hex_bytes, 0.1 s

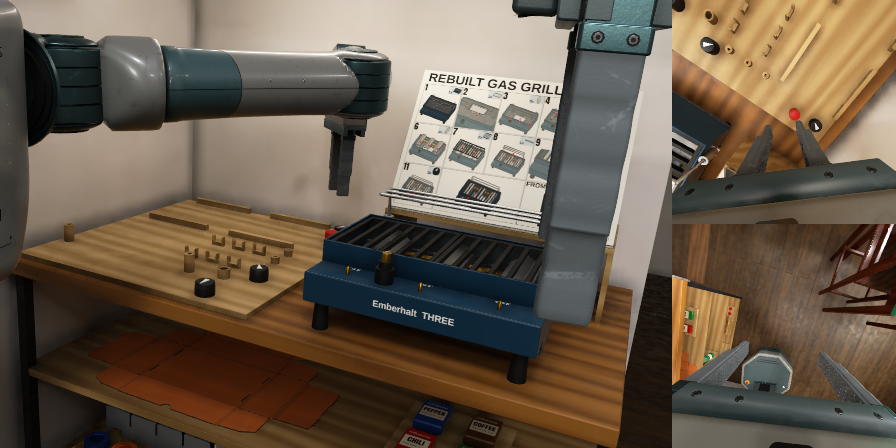R 133 106 351, 0 100 0, -30 0 -96, 128. L 30 317 1396, -1 100 -1, -32 1 95, 44. Base. Camera 468, 2 27 96, 100 -8 0

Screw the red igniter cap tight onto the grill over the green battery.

8008008008008008000007FC8358B27FF7F67E5A8B800800800
